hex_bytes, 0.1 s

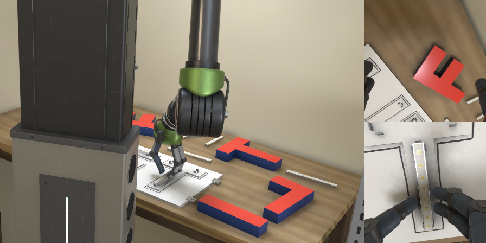R 12 755 1482, 4 100 -3, 83 -5 -55, 18, tips 0 -18 145, 12 17 147, -12 17 146. L -192 590 1898, 7 99 15, 94 -12 32, 126, tips 0 75 145, 12 -74 147, -12 -74 147. Base. Camera 796, 3 38 93, 100 -7 0

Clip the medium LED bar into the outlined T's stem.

800800800800800800D408007EA800800800800800800800800800800800800800000800800800800800800800800800800800800
